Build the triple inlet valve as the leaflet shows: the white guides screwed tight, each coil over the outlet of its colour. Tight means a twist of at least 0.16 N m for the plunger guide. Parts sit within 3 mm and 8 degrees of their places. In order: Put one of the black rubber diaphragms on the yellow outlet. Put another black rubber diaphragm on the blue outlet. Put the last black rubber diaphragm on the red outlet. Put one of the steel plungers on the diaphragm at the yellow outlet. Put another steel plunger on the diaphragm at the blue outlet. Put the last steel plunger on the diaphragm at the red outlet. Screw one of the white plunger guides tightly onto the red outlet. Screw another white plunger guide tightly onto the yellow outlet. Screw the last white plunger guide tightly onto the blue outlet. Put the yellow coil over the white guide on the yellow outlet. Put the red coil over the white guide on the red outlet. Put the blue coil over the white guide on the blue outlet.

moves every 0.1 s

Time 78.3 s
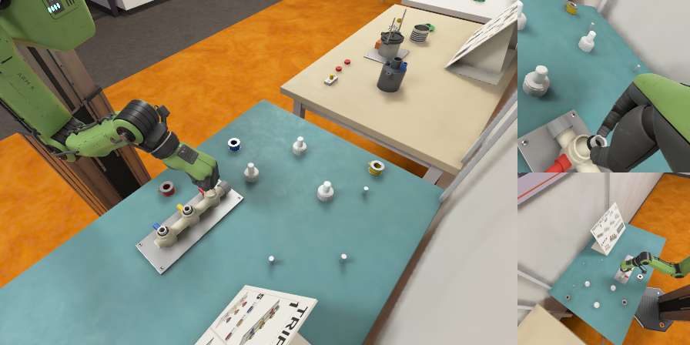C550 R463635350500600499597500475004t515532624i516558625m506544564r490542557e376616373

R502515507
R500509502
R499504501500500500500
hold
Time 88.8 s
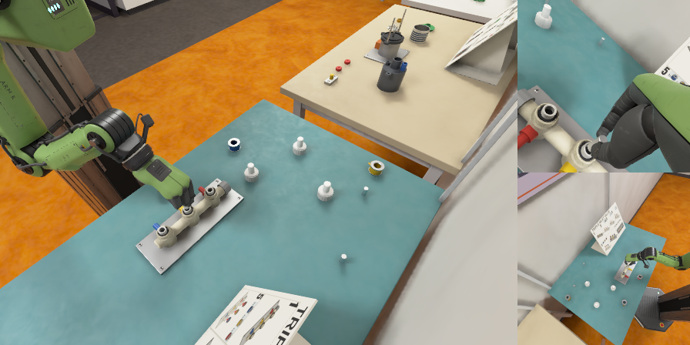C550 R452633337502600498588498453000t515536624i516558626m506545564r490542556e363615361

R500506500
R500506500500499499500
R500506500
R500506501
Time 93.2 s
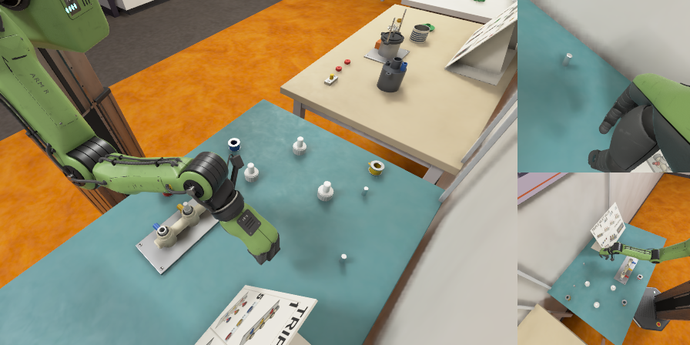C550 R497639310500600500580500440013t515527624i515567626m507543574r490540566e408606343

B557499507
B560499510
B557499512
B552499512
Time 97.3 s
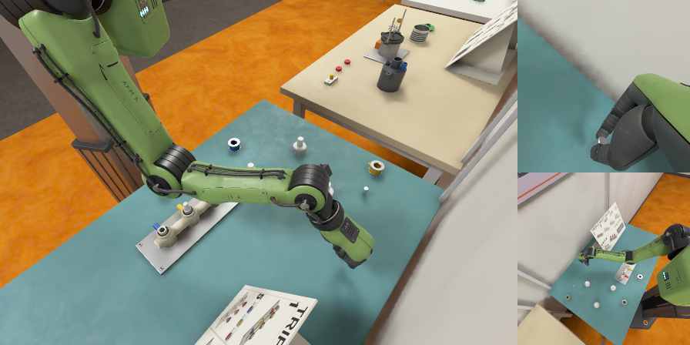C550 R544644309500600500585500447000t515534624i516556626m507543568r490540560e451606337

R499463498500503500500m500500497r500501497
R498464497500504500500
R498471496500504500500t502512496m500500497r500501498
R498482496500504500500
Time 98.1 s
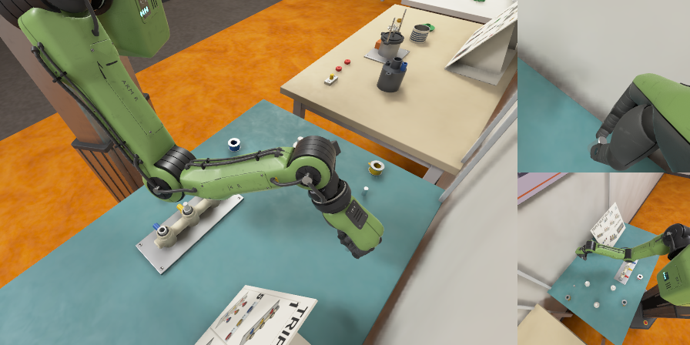C550 R543628306500600500581500442001t515534624i516556626m507544563r490542556e454604334

B498500500
B491500499
B481500499
R497499501500500500500 B471500498
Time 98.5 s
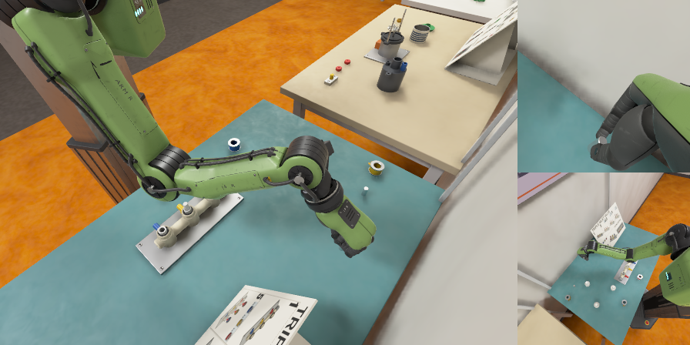C550 R538629307500600500581500442001t515534624i516556626m507544563r490542556e450604334

B462500496
B454500495
R499500500 B447500495
B441500495
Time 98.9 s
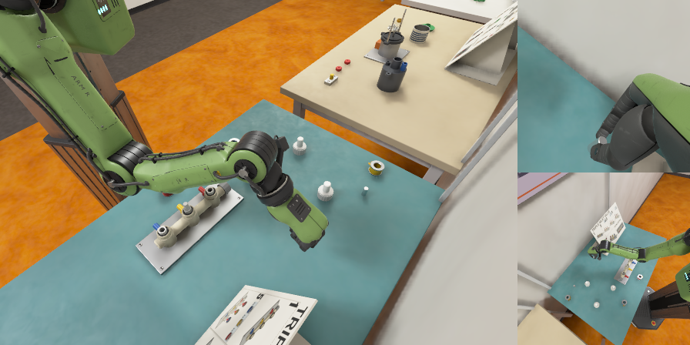C550 R516628311500600500581500441001t515534624i516556626m507544563r490542556e430604338

B436501495
B434501495
B432500497
B433500498
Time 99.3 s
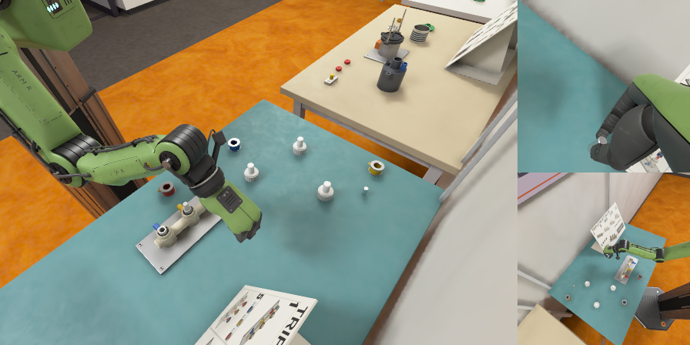C550 R486628316500600500580500440001t515534624i516556626m507544563r490542556e401604344

B435500496
R501502500 B438500495
B443500496
B448500496
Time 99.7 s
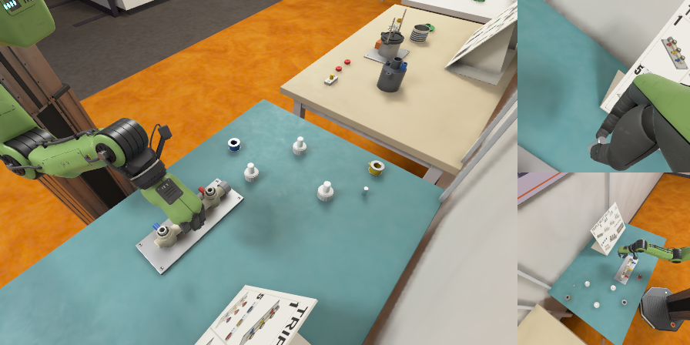C550 R458628320500600500579500439001t515534624i516556626m507544563r490542556e374604350

B455500497
B464500497
B473500498
B483500499
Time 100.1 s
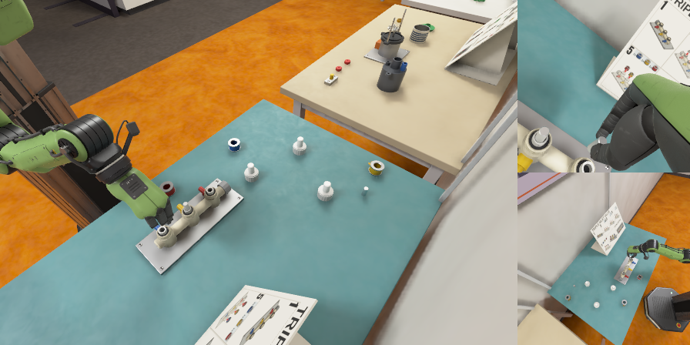C550 R443628323500600500579500438001t515534624i516556626m507544563r490542556e357604354

hold
hold
hold
hold
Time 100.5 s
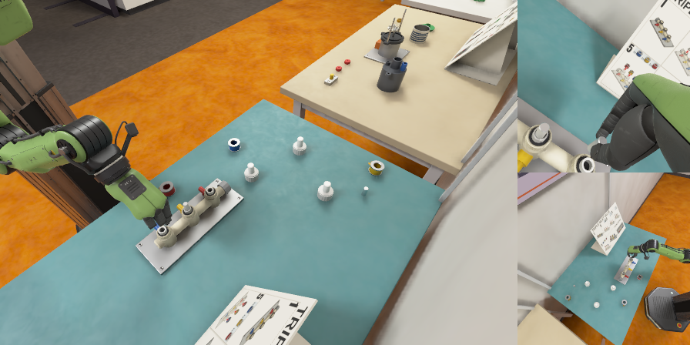C550 R443628323500600500579500438001t515534624i516556626m507544563r490542556e355604354

hold
hold
hold
hold
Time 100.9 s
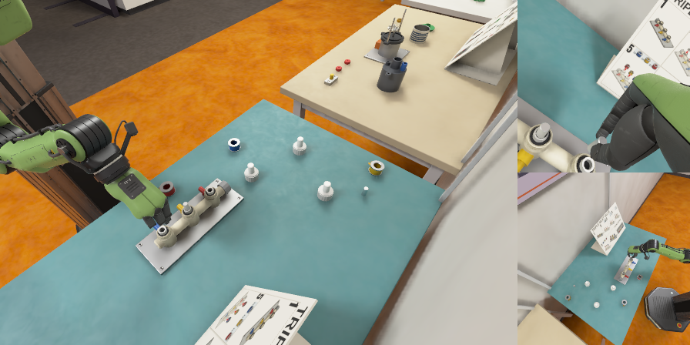C550 R443628323500600500579500438001t515534624i516556626m507544563r490542556e356604354

R494503499
R488506498499501500500
R490509498
R495511499
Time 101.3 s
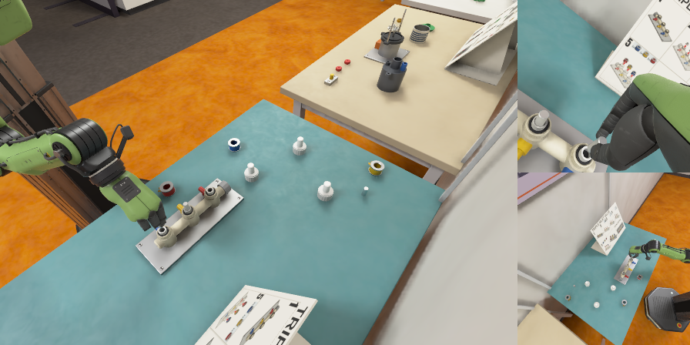C550 R440630323500600499578500438001t515534624i516556626m507544563r490542556e352605354

R499508500
hold
R500502500
hold
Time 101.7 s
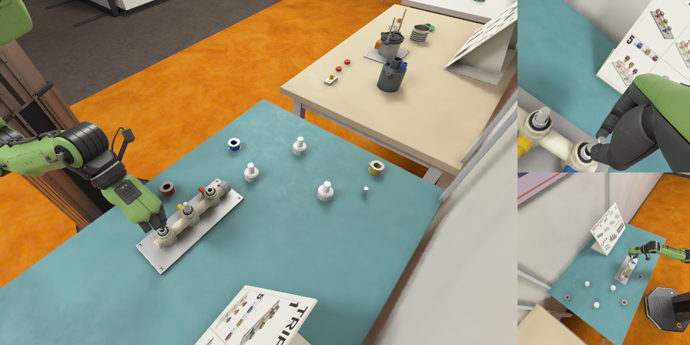C550 R440632323500600499578500438001t515534624i516556626m507544563r490542556e351605354

hold
R500502500499499500500
R500504500t503512496m500501499r500501500
R500505500499499500500
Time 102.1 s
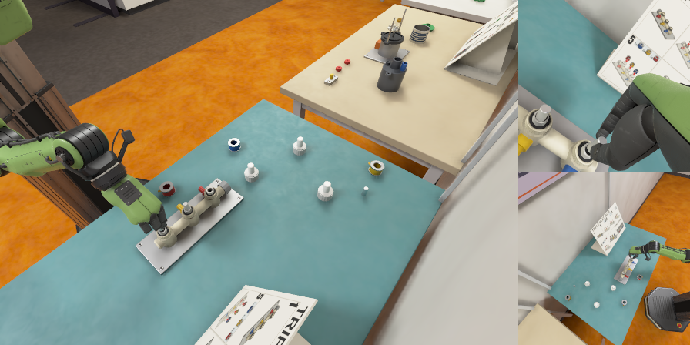C550 R439633322500600499579499439001t516534624i516556626m507545563r490543556e351606354

R500505500
R500506501
R500506501
R500505501500500500500
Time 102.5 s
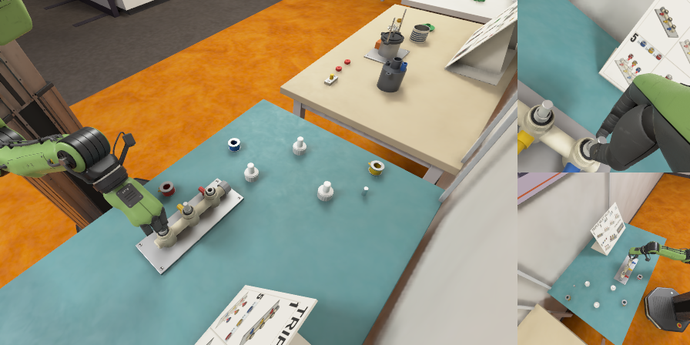C550 R439635322500600498579499439001t516534624i516556626m507545563r490543556e350606354

R500505500
R500505500
hold
R500502501
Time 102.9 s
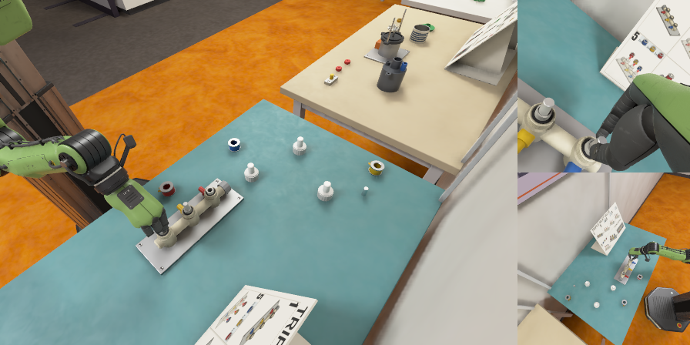C550 R439636322500600499579499439001t516534624i516556626m507545563r490543556e350606355

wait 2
Rt501509497i501491497
Rt500503499i500497499
Rt500499500i500501500
Rt500498500i500502500
Rt501497500i500503500
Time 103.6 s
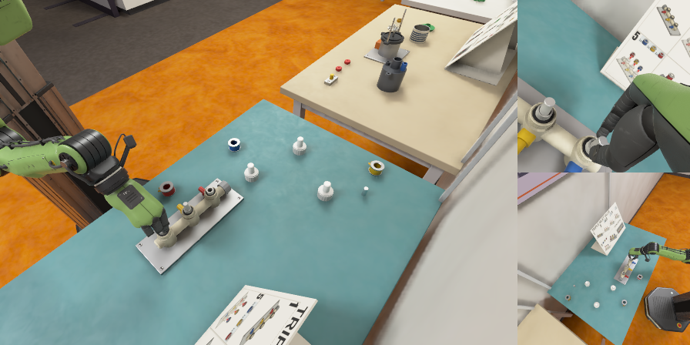C550 R439636322500600499579499439005t516532624i516558626m507545563r490543556e350606355

Rt500496500i499504500
Rt500494500i499509499m500499505r500498504
Rt499497500i499507499m500499504r500499505
Ri500504500m500499507r500499505
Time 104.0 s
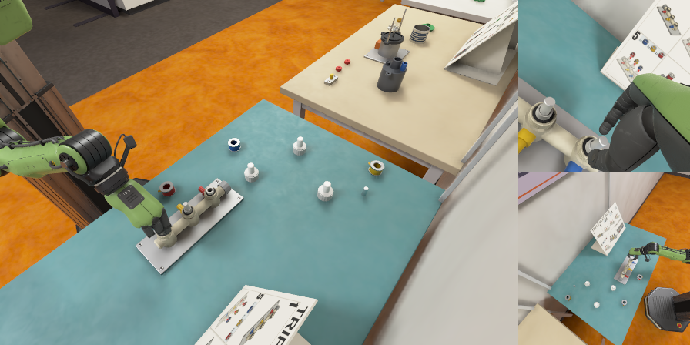C550 R439636322500600499579499439013t516527624i515566625m507544567r490542560e350606355

Rm499501504r500499505
Rm499501504r500499504
R500500500m500500502r500499503
R500499500m500500502
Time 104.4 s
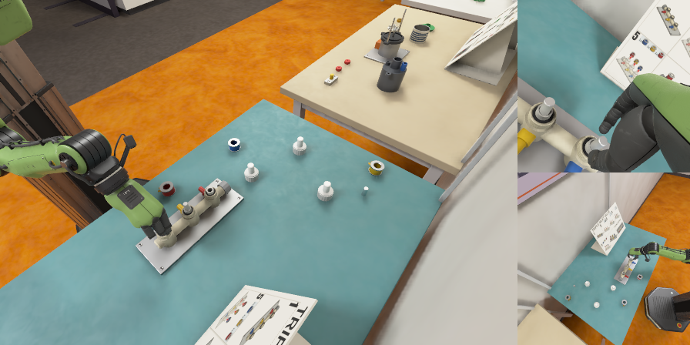C550 R439636322500600499579499439013t515527624i515567626m506544571r490540565e350606355

R500495500m500500502r500500501
R500491498500501500500m500500502r500500501
R500491488500505500500
R500495476500509500500m500499501
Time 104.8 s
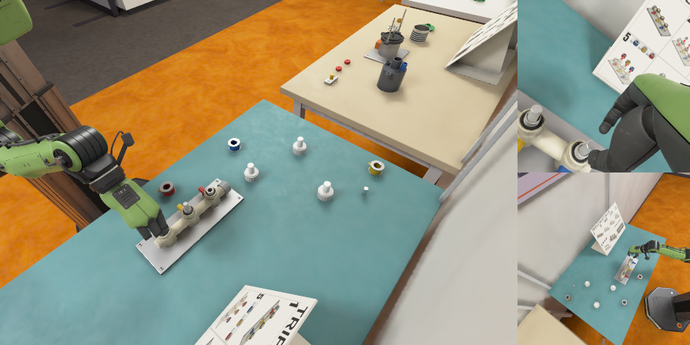C550 R439632319500600498576499435013t515527624i515567626m506544573r490540566e351605353

R499502464500512500500m500499501
R498508456501514500500
R498512453501514500500
R498514454500513500500
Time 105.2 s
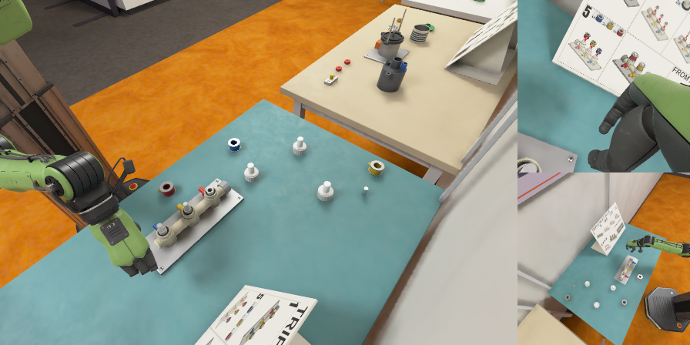C550 R438636300499600500561500421012t515527624i515567626m506543574r490540566e353600345

R497513459500511500500
R497510466500509500500
R498507476500506499500
R499504486500503499500
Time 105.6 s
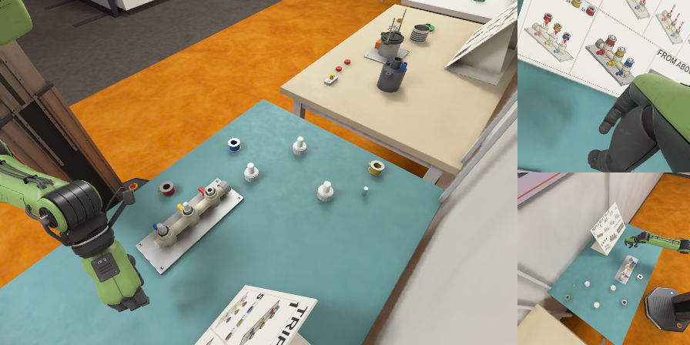C550 R437640287500600501552501414012t515527624i515567626m506543574r490540566e356595339

R499502493
hold
R499501500500500500500
hold
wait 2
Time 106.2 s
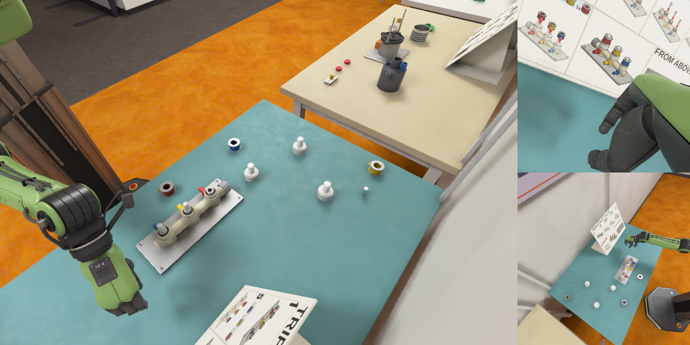C550 R436640286500600500551500414012t515527624i515567626m506543574r490540566e356595338

B503500502
B510500509
B522500519
B533501530
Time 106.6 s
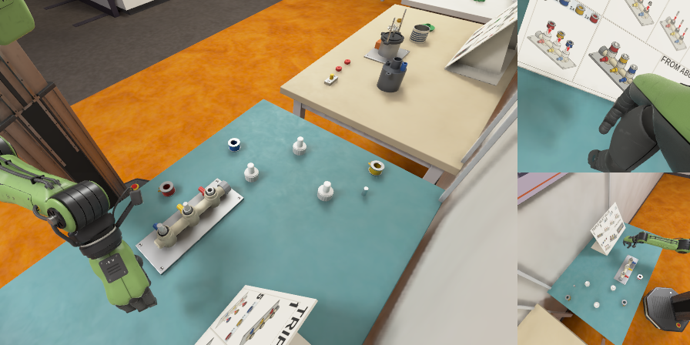C550 R444639288501600500553500415012t515527624i515567626m506543574r490540566e363595338

R505504501 B543502539
B551502546
R502501501 B558503549
B563503554
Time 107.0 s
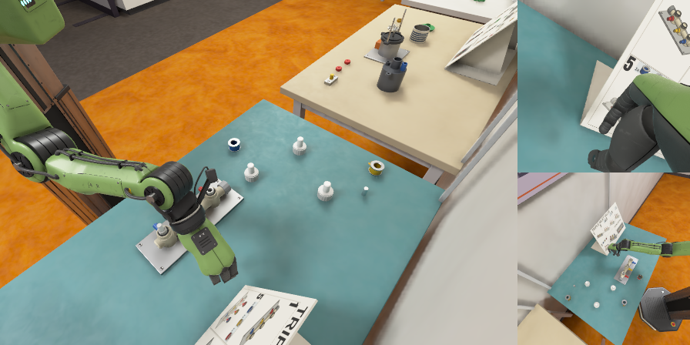C550 R483640303500600500564500423012t515527624i515567626m506543574r490540566e396595341

B565503556
B565503556
B564503556
B559503552
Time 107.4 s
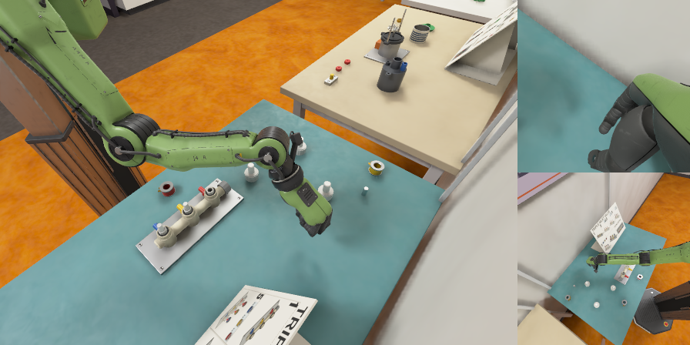C550 R531640328500600500576500435012t515527624i515567626m506543574r490540566e438595352

B553503546
B545502538
B536501529
B525501521
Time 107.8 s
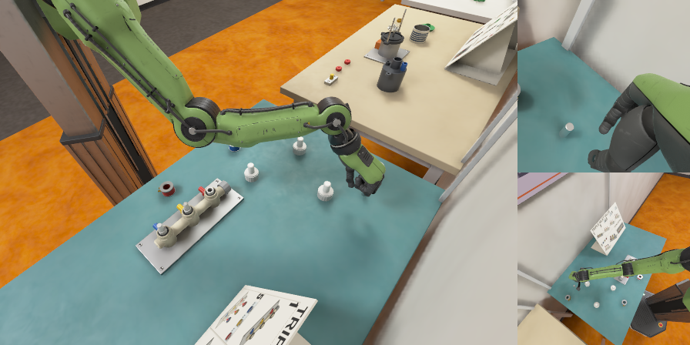C550 R562640352499600500584501445012t515527624i515567626m506543574r490540566e467595363

B514501513
R497499499
hold
R498500499
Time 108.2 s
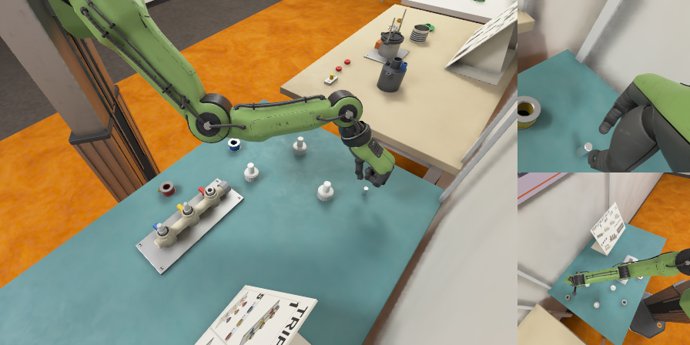C550 R566640356500600500585500447012t515527624i515567626m506543574r490540566e471595365

hold
hold
hold
hold
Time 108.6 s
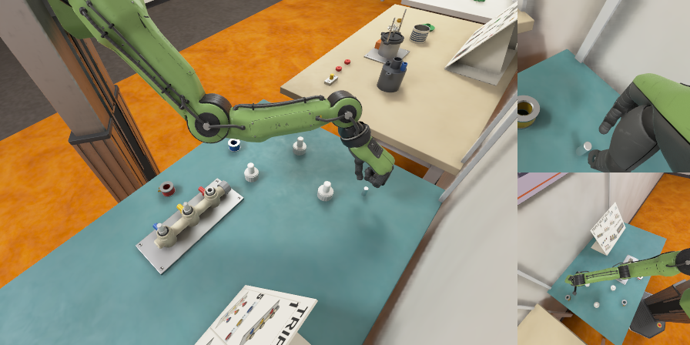C550 R567640356500600500585500447012t515527624i515567626m506543574r490540566e471595365

hold
R502507500500499500500
R504513500500498500500
R503518500500498500500
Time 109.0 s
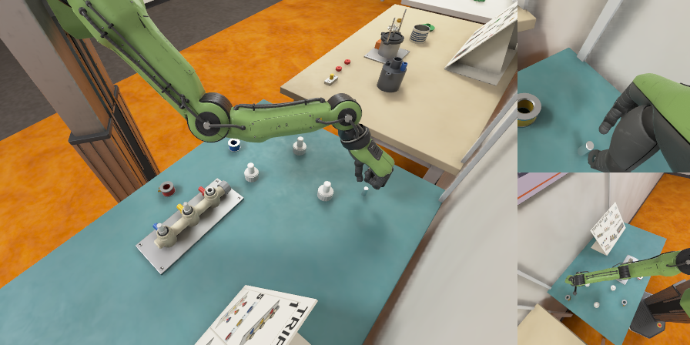C550 R567643356500600500586500448012t515527624i515567626m506543574r490540566e472595366

R501520500500497500500
R500517500
R500512500500499499500
hold
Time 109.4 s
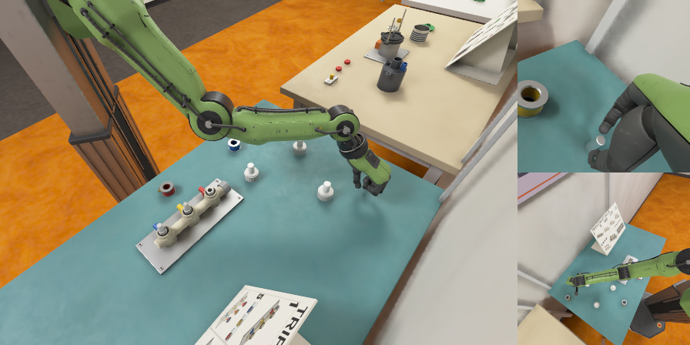C550 R568649356500600500587500451012t515527624i515567626m506543574r490540566e472595367

R500503500
hold
hold
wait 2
Rt500504500i500494500
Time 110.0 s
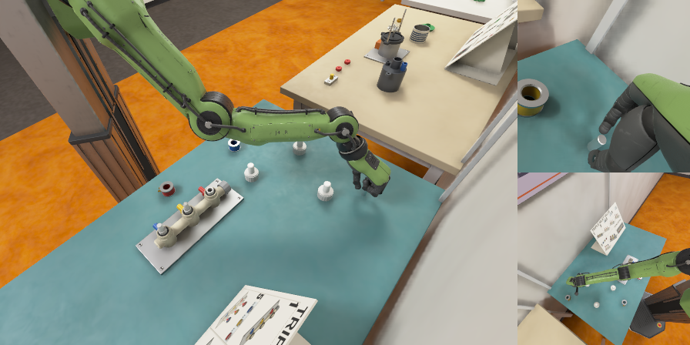C550 R568650356500600500587500451012t515528624i515566626m506543574r490540566e472595367

hold
Rt499504500i500493499
Rt500504500i501493500
Rt500504500
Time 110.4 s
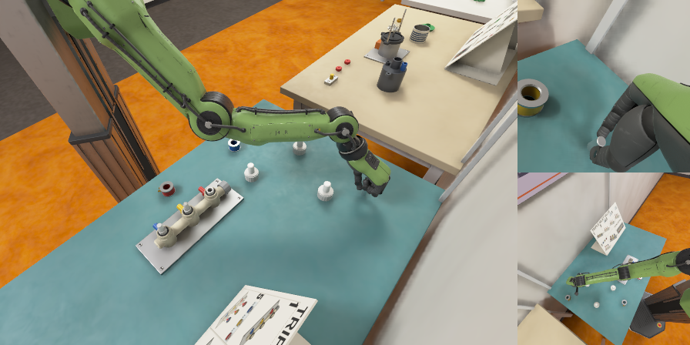C550 R568650356500600500587500451003t515533624i516558626m506543574r490540566e472595367

Rt500504500i501495500
Rt500502499i500496498
Rt500506498i501492497m500500498r500500498
Rt501511496i502488495m500500497r500500497
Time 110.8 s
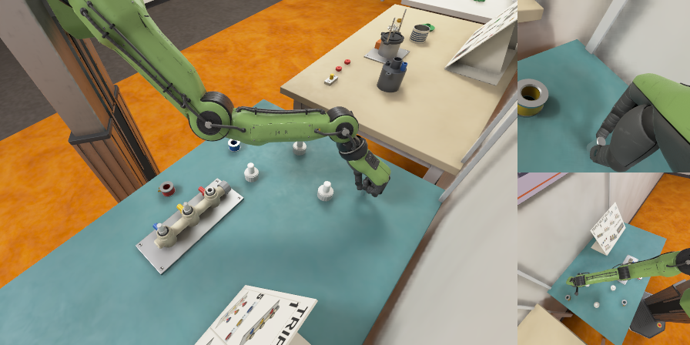C550 R568650356500600500587500451001t515533624i516556625m506543573r490540565e472595367

Ri502489496m500500497r500500497
R500497501t501511497i502489496m500500497r500500497
R500491501500501500500m500500497r500500497
R493484502500503500500m500500497r500500497
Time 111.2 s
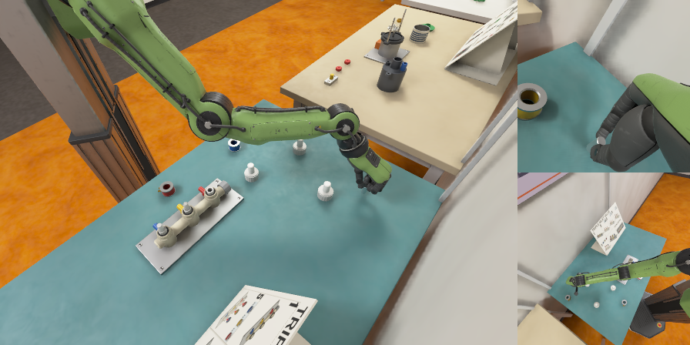C550 R567647356500600500586500450001t515534624i516556625m506544569r490540561e472595367

R481477504500504500500m500500497r500500497
R468476507500504500500
R459479511500504500500m500500497r500501497
R454485513500503501500
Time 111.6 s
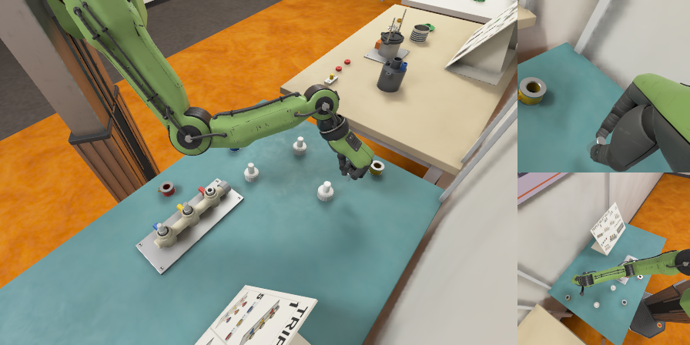C550 R553637360501600500583499445001t515534624i516556625m507544566r490541557e461600361

R452489513500502501500m500500497
R451491514m500501498r500501499
R451492514
R450492514500499501500
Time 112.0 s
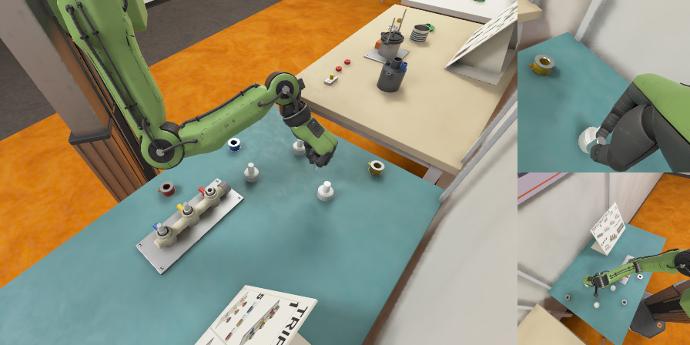C550 R531632366501600500583499444001t515534624i516556625m507545563r490542556e445605355

R451492514500497501500
R455492513500496500500
R460493512500496500500
R469496510500497501500
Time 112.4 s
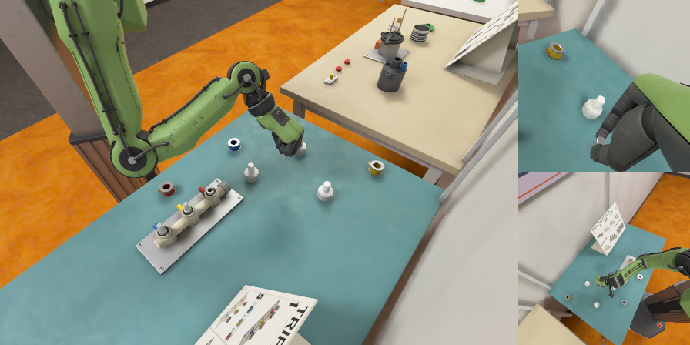C550 R515628371501600500586499448001t515534624i516556625m507545563r490542556e431605350

R480498507500497501500
R490500505
hold
R499502502
hold
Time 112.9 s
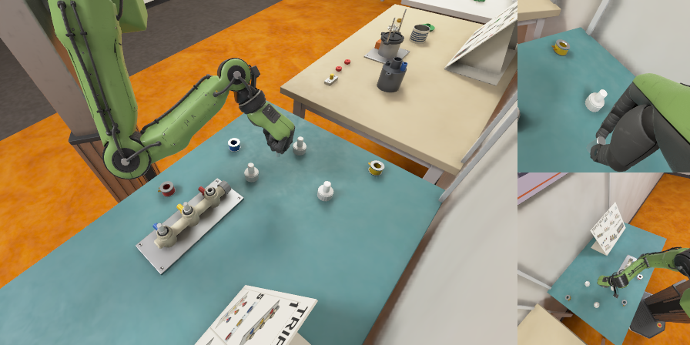C550 R509627373501600500587500451001t515534624i516556625m507545563r490542556e427605349

Rt502511496m500500499r500501500
hold
B499500499
B491500494
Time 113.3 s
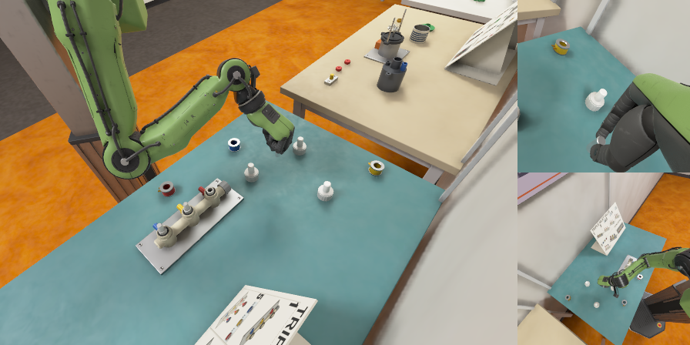C550 R509628372500600500587500450001t516534624i516556625m507545563r490543556e426605349

B477500486
B462500482
B451500480
R496499499 B446500475
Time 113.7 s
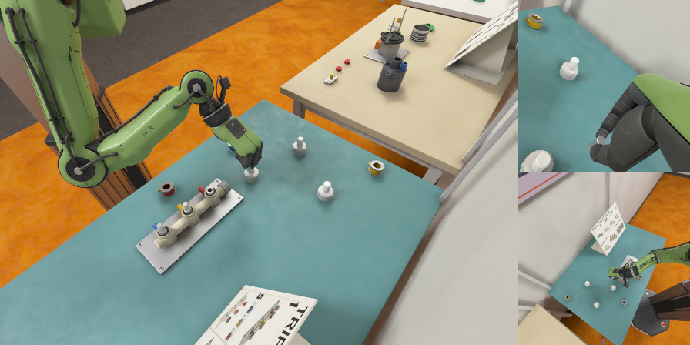C550 R486628359500600500582500443001t516534624i516556625m507545563r490543556e406605345

B448500475
R501501501 B456499478
B468499485
B484499492
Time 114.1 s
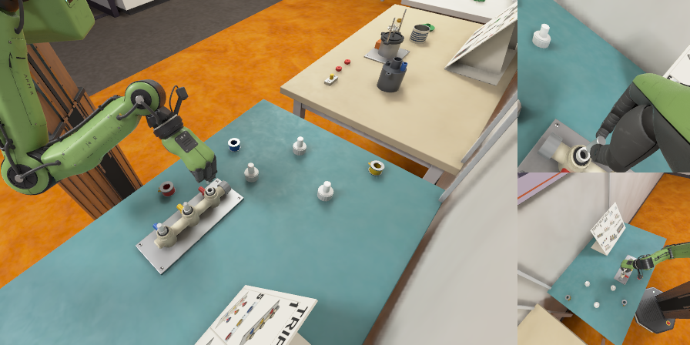C550 R463627351501600500578499438001t516534624i516556625m507545563r490543556e380605341

hold
hold
hold
hold
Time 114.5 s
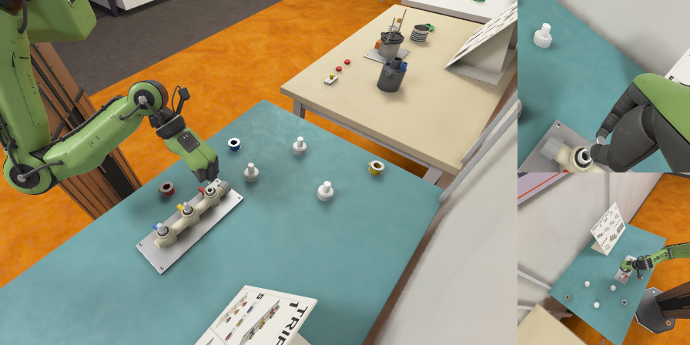C550 R465628351500600500578500438001t516534624i516556625m507545563r490543556e379605341

hold
hold
hold
hold
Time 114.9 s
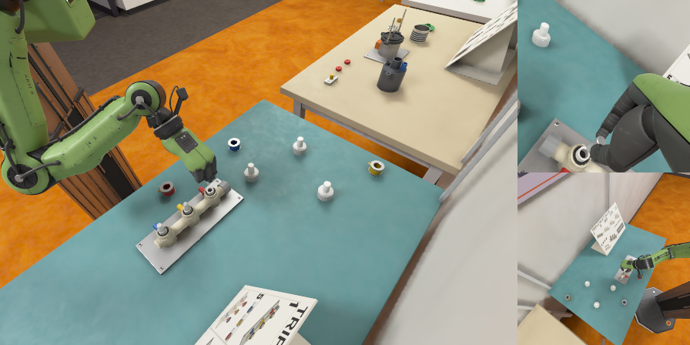C550 R464627351501600500578500438001t516534624i516556625m507545563r490543556e379605341

hold
B500500500
R500502500
R500503500500499500500
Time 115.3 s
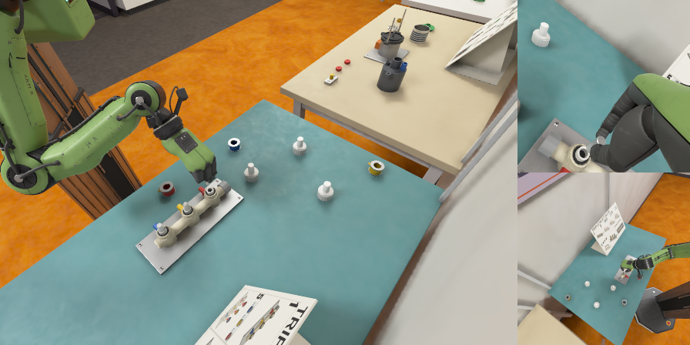C550 R464628351501600500578500438001t516534624i516556625m507545563r490543556e379605341

R500505500
R499506500500499499500
R499506500500498499500
R500506500
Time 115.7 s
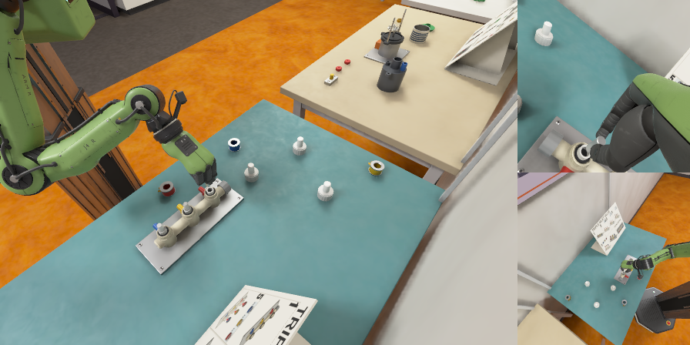C550 R464630351502600500580499440001t516534624i516556625m507545563r490543556e377605340

R500507500500498500500
R500507500500498499500
R499506500500498499500
R499506500
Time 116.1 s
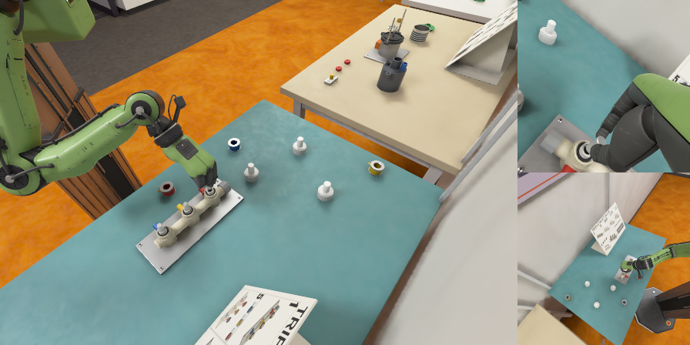C550 R464632350502600500581498442001t516534624i516556625m507545563r490543556e375604340

R500507500500498500500
R500507501
R500507501500499500500
R500506501500498500500
